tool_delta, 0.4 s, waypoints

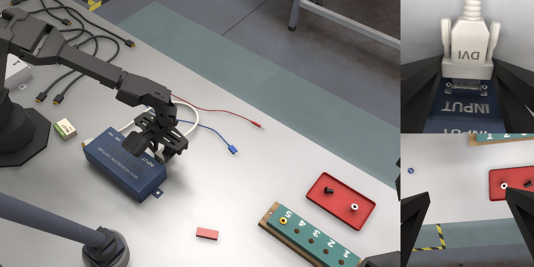R 403 651 344, -1 100 -1, -74 0 67, 66. L -103 870 608, -8 99 -8, 77 1 -64, 39. Camera 900, 0 79 62, 100 0 0

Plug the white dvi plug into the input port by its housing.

R500500500 L496501499497501500496
